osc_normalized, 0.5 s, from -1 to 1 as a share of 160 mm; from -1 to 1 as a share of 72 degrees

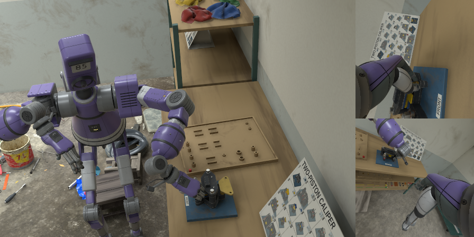R 482 -55 1089, 0 1 -100, 67 74 1, 96, tips 15 -12 123, 21 106 124, 4 106 125, -13 107 122. L 571 398 896, -33 39 -86, -71 -70 -4, 1, tips 15 -35 125, 16 -57 125, 6 -44 72, -10 -41 64. Base. Camera 1687 238 2014, -83 8 -55, 15 99 -7

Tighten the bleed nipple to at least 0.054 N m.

[0.000, 0.000, 0.000, 0.000, 0.000, 0.000, -1.00, 0.000, 0.000, 0.000, 0.000, 0.000, 0.000, 0.000, 0.000, 0.000, 0.000, 0.000, 0.000, -0.017, -0.006, -0.006, 0.000, -0.002, -0.770, 1.00, 0.006, -0.010, -0.008, 0.004, 0.004, -0.005, 0.001, -0.002, -0.031, 0.000, -0.001, -0.032, 0.000, 0.000, 0.000]
